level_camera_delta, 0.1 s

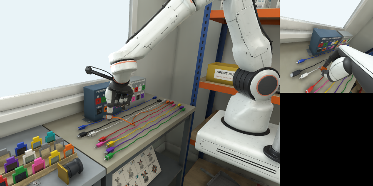R -110 340 746, -16 99 0, 2 0 100, 1, tips 22 51 176, 25 82 179, 9 64 89, -15 61 79, -31 59 72. Base. Camera 427, 2 30 95, 100 -6 0

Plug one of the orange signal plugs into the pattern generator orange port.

R511500517500519500499t503524491i502475490m500499501r500500500l501500500 B500500500
